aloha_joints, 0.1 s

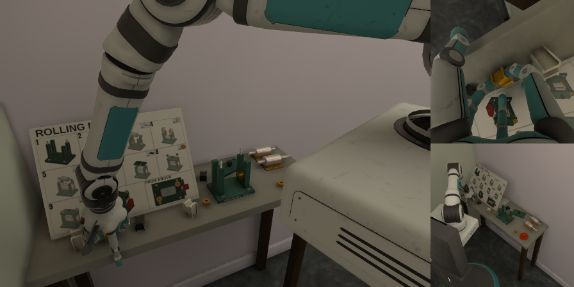R joints -34 73 79 -54 17 91, 629 310 826, 37 -4 -93, 92 -10 37, 109, tips 0 -93 145, 20 -6 147, 27 38 147, -28 39 146, -17 -7 147. Torso joints 870. Base. Camera 45 405 1364, 68 -57 -46, -64 -77 0
[-0.591, 1.279, 1.383, -0.950, 0.302, 1.591, 0.69, 0.000, -0.093, 0.145, 0.020, -0.006, 0.147, 0.027, 0.038, 0.147, -0.028, 0.039, 0.146, -0.017, -0.007, 0.147, 0.870, 0.000, 0.000, 0.000]

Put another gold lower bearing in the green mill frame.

[-0.588, 1.198, 1.451, -0.909, 0.305, 1.548, 0.69, 0.000, -0.093, 0.146, 0.008, -0.005, 0.142, 0.027, 0.038, 0.147, -0.027, 0.038, 0.146, -0.007, -0.006, 0.142, 0.871, 0.000, 0.000, 0.000]
